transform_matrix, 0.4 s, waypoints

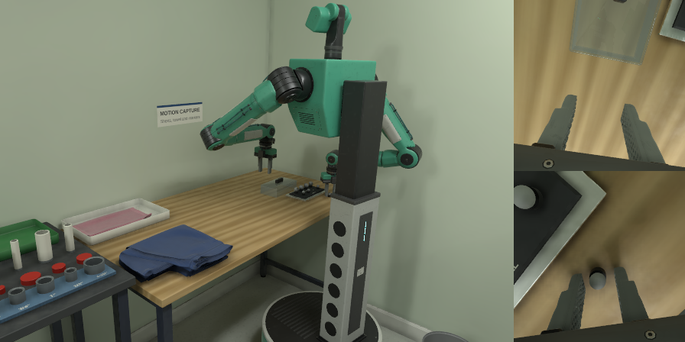R 232 -280 18, 8 -6 -99, -49 -87 1, 31. L 439 8 147, 0 0 -100, -97 -25 0, 47. Base. Camera -1026 1310 702, 73 -62 -27, -64 -77 3
right matrix: 0.866 -0.493 0.084 0.232 -0.490 -0.870 -0.055 -0.280 0.101 0.006 -0.995 0.018; gripper: 0.031
left matrix: 0.249 -0.968 -0.005 0.439 -0.968 -0.249 0.001 0.008 -0.002 0.004 -1.000 0.147; gripper: 0.047
base: 0.000 0.000 0.000

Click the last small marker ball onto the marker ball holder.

right matrix: 0.866 -0.493 0.084 0.232 -0.490 -0.870 -0.055 -0.280 0.101 0.007 -0.995 0.018; gripper: 0.024
